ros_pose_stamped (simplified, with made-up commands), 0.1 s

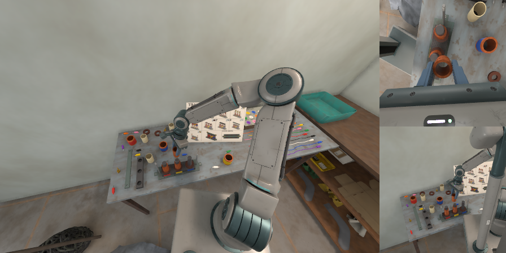R 356 271 195, -14 21 -97, 80 60 1, 36. Base. Head 6 49. Camera 1 158 809, 66 7 -75, 10 -99 0
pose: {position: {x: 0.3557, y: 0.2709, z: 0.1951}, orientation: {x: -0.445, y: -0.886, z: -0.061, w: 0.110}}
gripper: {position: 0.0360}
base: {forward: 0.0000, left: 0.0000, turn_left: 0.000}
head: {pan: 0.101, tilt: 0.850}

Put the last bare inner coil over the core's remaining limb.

pose: {position: {x: 0.3550, y: 0.2198, z: 0.1929}, orientation: {x: -0.383, y: -0.915, z: -0.049, w: 0.117}}
gripper: {position: 0.0261}
head: {pan: 0.103, tilt: 0.851}
